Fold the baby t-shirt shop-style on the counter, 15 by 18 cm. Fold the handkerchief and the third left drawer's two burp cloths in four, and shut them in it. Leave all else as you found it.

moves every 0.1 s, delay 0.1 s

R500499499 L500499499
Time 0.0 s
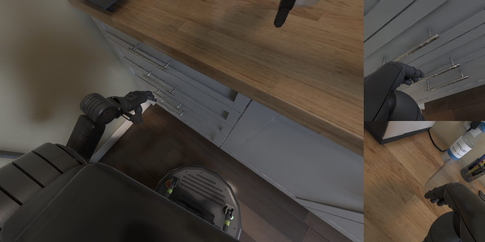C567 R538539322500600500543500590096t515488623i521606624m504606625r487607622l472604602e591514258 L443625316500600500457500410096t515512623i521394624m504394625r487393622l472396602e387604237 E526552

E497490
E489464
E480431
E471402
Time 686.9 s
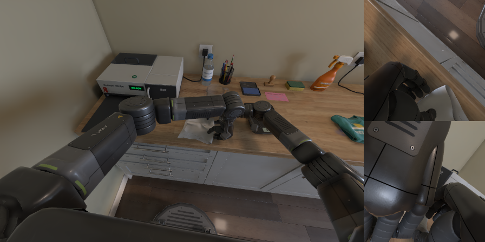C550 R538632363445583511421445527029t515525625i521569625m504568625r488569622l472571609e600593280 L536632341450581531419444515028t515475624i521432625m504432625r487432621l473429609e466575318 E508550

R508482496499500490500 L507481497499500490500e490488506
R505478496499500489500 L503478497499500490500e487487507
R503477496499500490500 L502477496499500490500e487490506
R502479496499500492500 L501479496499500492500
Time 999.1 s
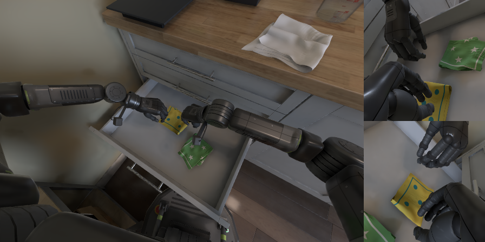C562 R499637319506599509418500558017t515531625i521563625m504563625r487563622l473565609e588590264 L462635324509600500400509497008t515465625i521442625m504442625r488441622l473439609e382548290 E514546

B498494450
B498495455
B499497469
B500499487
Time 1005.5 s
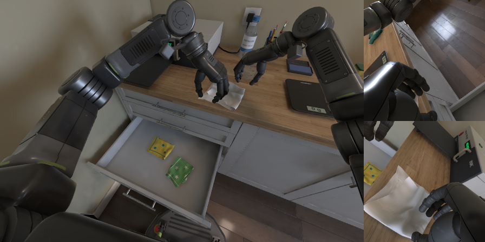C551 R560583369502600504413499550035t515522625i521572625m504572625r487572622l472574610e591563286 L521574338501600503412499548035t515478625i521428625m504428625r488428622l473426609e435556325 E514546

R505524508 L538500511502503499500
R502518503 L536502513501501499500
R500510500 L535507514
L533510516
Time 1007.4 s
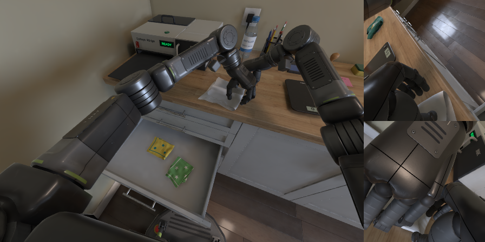C551 R561592372502600505414499550035t515522625i521572625m504572625r487572622l472574610e590566287 L549592352502600505414500550035t515478625i521428625m504428625r488428622l473426609e467558322 E514546

hold
hold
R500502500 L499502499
R500505502 L499505500
R500507503 L499507501
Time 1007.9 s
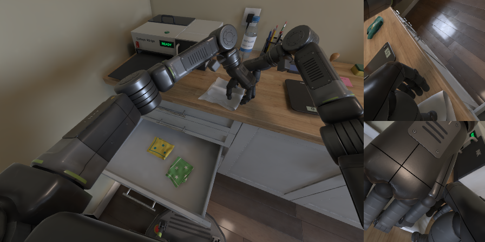C551 R561593372502600505414499550035t515522625i521572625m504572625r487572622l472574610e589566287 L549593352502600505414500550035t515478625i521428625m504428625r488428622l473426609e467558322 E514546

R500506503 L499506501
hold
R499500500
hold
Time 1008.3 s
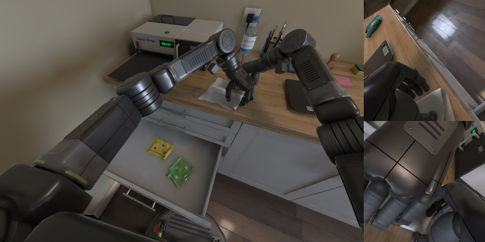C551 R561595373502600505414499550035t515522625i521572625m504572625r487572622l472574610e588566287 L549595352502600504414500550035t515478625i521428625m504428625r488428622l473426609e467559321 E514546

hold
R499499499 L499500499
R499503499 L499503499
R499508499 L499506499
R499511499 L498506499
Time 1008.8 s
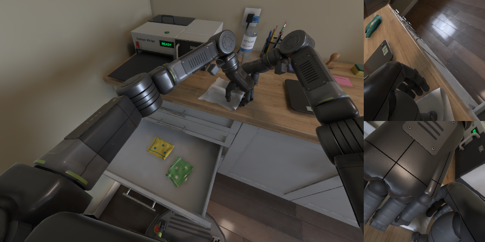C551 R561597373502600505414499550035t515522625i521572625m504572625r487572622l472574610e588567287 L549596352502600504414500550035t515478625i521428625m504428625r488428622l473426609e467560321 E514546

R499510499 L498505499
R499507499
R499505499
L499500499
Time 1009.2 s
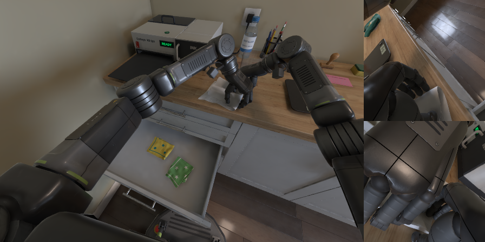C551 R561599374502600506414499550034t515522625i521571625m504572625r487572622l472574610e588569287 L549598353502600505414500550035t515478625i521428625m504428625r488428622l473426609e467561322 E514546

L500501500
R500504499i500502501 L500501500
L499501500
R500503499i499502501
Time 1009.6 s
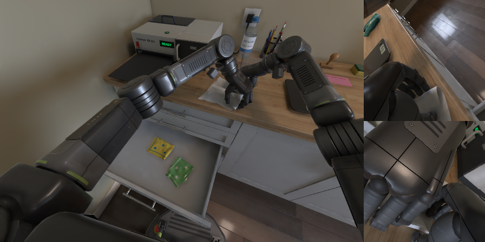C551 R561599374501600506414498550035t515522625i521571625m504572625r487572622l472574610e588569288 L549599353502600504414500550035t515478625i521428625m504428625r488428622l473426609e467561321 E514546

L499500500
Ri500503501
R500503499i500503501
L499500499
Lt500500499
Ri500504501
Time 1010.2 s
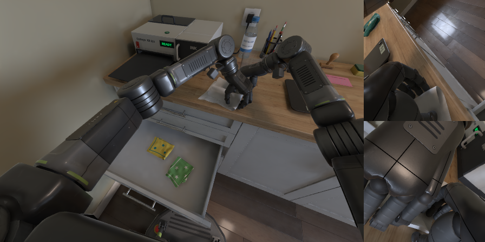C551 R561599374501600505413498550035t515522625i521571625m504572625r487572622l472574610e588568288 L549599353502600505414499550035t515478624i521428625m504428625r488428622l473426609e467561321 E514546

hold
L499501500
hold
R499503499i500504500 L499501499
Lt500500501
L499502500
R500502499
Ri501504501
hold
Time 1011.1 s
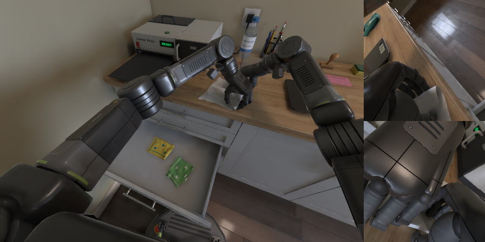C551 R562599374501600505414499550035t515522625i521572625m504572625r487572622l472574610e588569288 L549599353502600505414499550035t515478624i521428625m504428625r488428622l473426609e467561322 E514546

hold
Rt500506500i500496500m500495500r500494500l500496500 L499502499t500495500i500505500m500505500r500505500l500505500
hold
Rt500506500i500495500m500495500r500494500l500496500 Li500505500r500505500l500505500
Rt500505500i500495500m500495500r500494500l500495500 Lt500495500i500505500m500505500r500505500l500505500
Rt500505500i500495500m500495500r500494500l500495500 L500502499t500495500i500505500r500505500l500505500
